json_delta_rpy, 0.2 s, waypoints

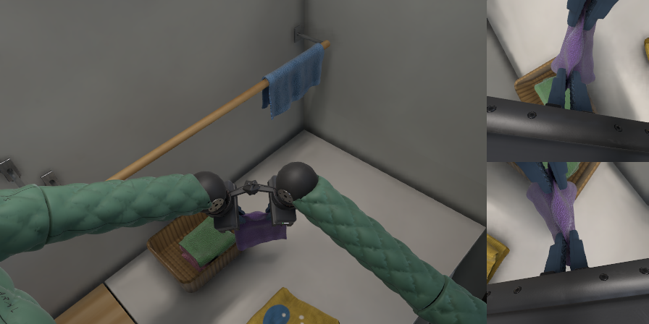R 773 114 207, 39 21 -90, 92 -16 36, 8. L 786 190 205, 29 -33 -90, -92 16 -36, 8. Base. Camera 130 243 1037, 71 -9 -70, -21 -97 -10

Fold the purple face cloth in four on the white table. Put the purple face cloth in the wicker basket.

{"right": {"position": {"x": 5.8, "y": 23.1, "z": 0.2}, "rotation": {"roll": -0.5, "pitch": -2.0, "yaw": 7.5}, "grip": 0.04}, "left": {"position": {"x": -2.8, "y": 24.6, "z": 0.3}, "rotation": {"roll": -0.5, "pitch": -2.5, "yaw": 7.0}, "grip": 0.05}}
